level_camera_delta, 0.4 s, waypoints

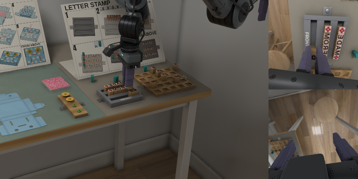R 494 477 1453, 0 100 0, 51 0 -86, 94. L 11 719 1435, -1 100 0, -38 0 93, 15. Base. Camera 794, 2 46 89, 100 -5 0

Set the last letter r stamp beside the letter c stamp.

R500500500 L493505495500484500493 B500500500
